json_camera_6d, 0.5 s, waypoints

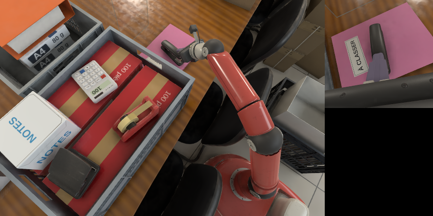R 80 -261 863, -45 -24 86, 77 -59 24, 0. Camera 808, 2 -35 -94
{"arm": {"position": [0.080, -0.261, 0.863], "rotation": [-0.451, -0.768, -0.455, 0.768, -0.594, 0.240], "gripper": 0.000}}

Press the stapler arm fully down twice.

{"arm": {"position": [0.081, -0.248, 0.888], "rotation": [-0.451, -0.768, -0.455, 0.768, -0.594, 0.240], "gripper": 0.000}}
